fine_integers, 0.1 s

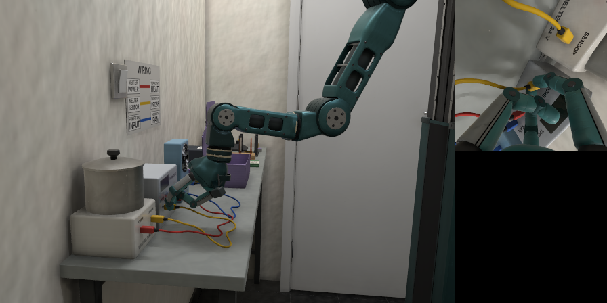R 580 169 850, 70 7 -71, 71 -7 70, 21, tips 0 29 104, 10 6 147, -13 7 149. Base. Camera 364 1014 1130, 10 -98 -17, -99 -11 1
58005,16872,85009,18340,17492,8228,2085,0,2915,10425,1050,606,14737,-1291,745,14927,0,0,0

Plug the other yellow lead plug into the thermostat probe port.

59153,16801,85116,18315,17436,8293,586,0,2908,10532,-270,-190,13950,323,-163,13992,-4,0,1
